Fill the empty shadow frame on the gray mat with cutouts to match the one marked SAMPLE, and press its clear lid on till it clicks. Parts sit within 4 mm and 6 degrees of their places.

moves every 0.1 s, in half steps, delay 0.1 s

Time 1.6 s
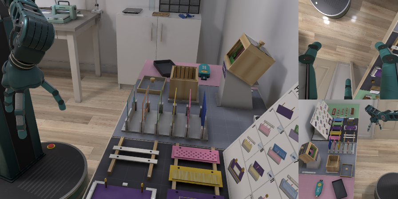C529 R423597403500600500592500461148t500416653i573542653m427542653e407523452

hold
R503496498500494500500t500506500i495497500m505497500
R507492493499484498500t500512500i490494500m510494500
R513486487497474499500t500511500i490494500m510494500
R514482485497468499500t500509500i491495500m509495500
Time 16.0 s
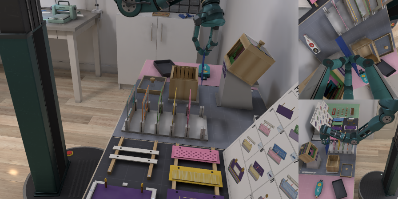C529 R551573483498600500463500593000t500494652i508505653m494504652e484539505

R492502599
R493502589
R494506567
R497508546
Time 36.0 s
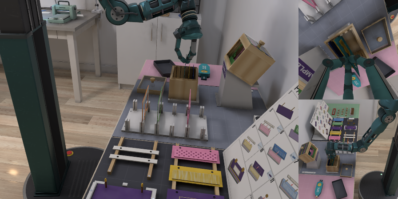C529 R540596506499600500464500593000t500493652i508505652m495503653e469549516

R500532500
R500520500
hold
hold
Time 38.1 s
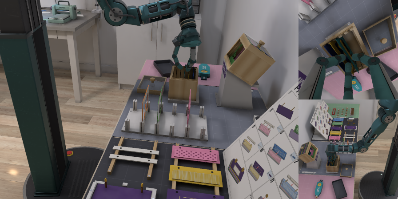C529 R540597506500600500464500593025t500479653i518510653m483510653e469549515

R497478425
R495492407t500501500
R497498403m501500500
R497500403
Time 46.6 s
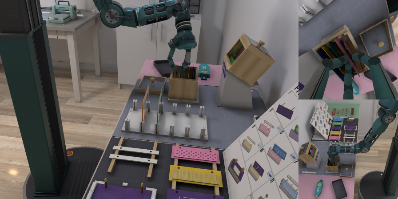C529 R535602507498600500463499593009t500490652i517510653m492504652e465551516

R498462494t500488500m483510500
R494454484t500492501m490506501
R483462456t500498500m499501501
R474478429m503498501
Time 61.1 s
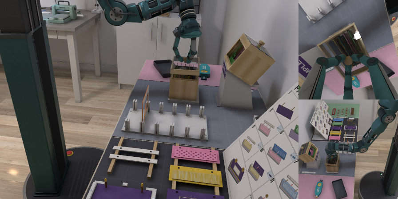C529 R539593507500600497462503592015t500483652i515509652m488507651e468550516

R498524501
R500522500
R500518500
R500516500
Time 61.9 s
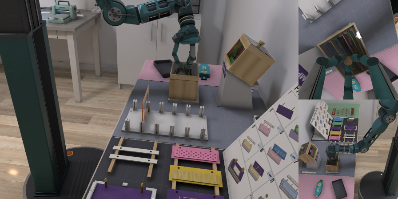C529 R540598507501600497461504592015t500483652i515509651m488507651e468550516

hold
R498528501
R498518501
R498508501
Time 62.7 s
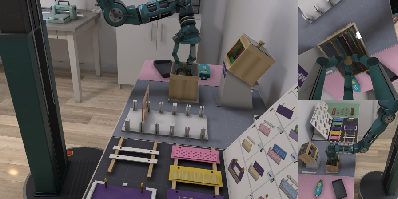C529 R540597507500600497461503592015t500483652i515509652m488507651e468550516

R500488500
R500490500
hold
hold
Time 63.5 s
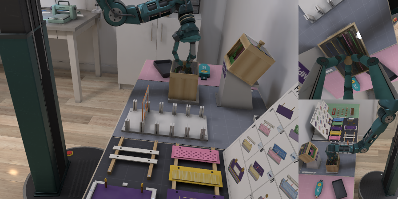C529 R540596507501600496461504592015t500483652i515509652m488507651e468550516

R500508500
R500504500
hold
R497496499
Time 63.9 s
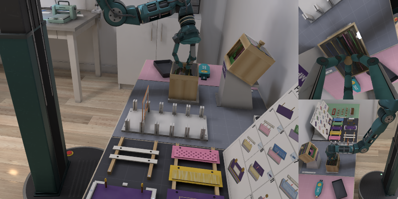C529 R540598507501600496461504592015t500483652i515509652m488507651e468550516

hold
hold
R500500500t500518491i477487485m521488486
Rt500508497i490494495m509495495
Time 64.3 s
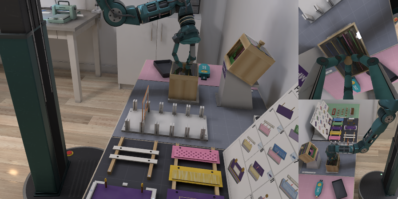C529 R539598507501600496461504592015t500483652i515509652m488507651e467550516

Rt500499500i500500501m499500500
Ri501501500
Rt500499500i501501500m499501500
Rt500498499i502501499m499501499
Rt500496499i504502499m496502499
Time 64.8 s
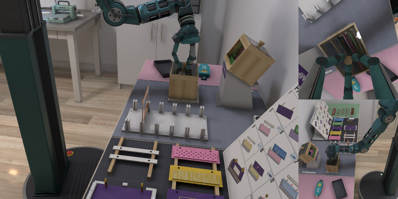C529 R540597507501600496461504592020t500480653i517510652m486508652e468550516

Rt500491500i509505500m490506500
Rt500493500i507504500
Rm493504501
Rt500499500i501500501
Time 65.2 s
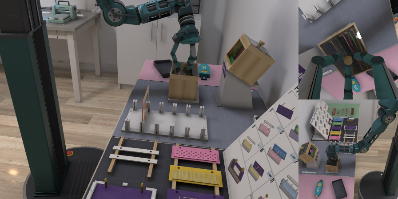C529 R539598507501600496461504592038t500472652i524514652m478513652e467550516

R500492500
R499480498m498501501
R499462488
R499448477
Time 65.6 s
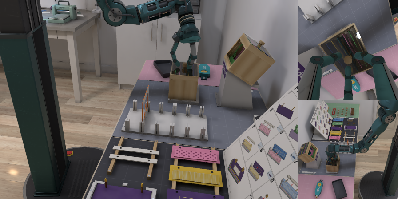C529 R539594506501600496461504592040t500472652i525514653m475514653e468550516

R496446462
R493456447
R491470436
R490480432
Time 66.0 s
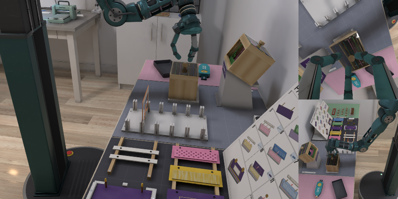C529 R538585498501600496461504592040t500472652i524514653m475514653e469550512

R492488442
R495492460
R497496481
hold
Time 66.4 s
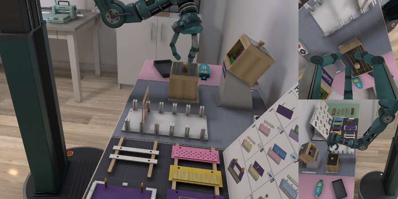C529 R537583487501600496461504592040t500472652i524514653m475514653e468550509

R500500500
hold
hold
hold
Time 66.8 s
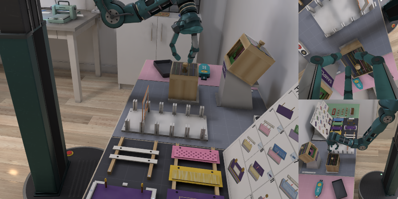C529 R537583487501600496461504592040t500472652i524514653m475514653e468550509

hold
hold
hold
hold
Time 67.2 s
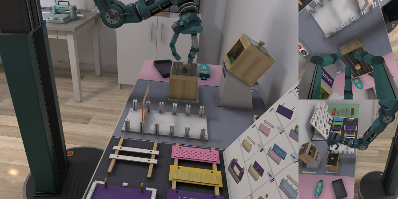C529 R537583487501600496461504592040t500472652i524514653m475514653e468550509

hold
hold
hold
hold
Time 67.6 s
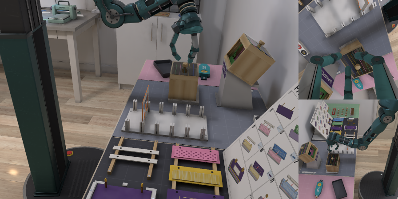C529 R537583487501600496461504592040t500472652i524514653m475514653e468550509

done
